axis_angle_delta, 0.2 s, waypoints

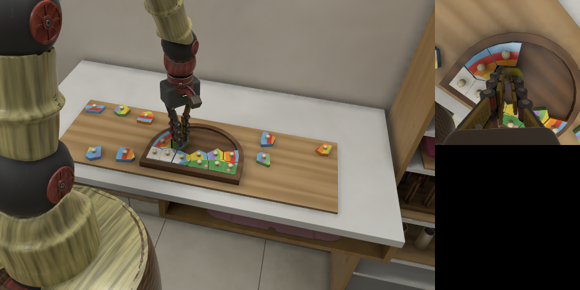R 517 15 56, -1 0 -100, 84 -54 0, 8. Base. Camera -235 -397 792, 69 28 -67, 42 -91 5

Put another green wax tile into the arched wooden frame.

position: -0.3 0.3 -0.2; rotation: 0.53 -0.45 -0.72 0.3; gripper: 0.0
base: 0.0 0.0 0.0
